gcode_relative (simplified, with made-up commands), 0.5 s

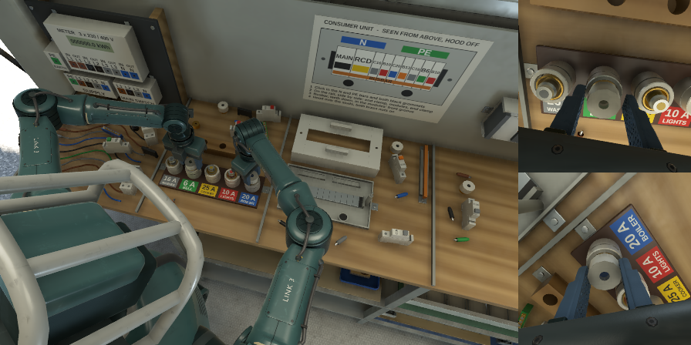R 493 112 70, -1 0 -100, -100 5 1, 34. L 419 288 70, 0 0 -100, 29 -96 0, 44. Base. Camera 111 -217 943, 40 32 -86, 61 -79 -1

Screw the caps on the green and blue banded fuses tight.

T1 G91 G1 X0.3 Y0.3 Z-0.7 A0.1 B0.2 C-55.5 S0.0
T2 G91 G1 X0.1 Y-0.1 Z0.8 A-0.1 B0.5 C56.0 S44.2
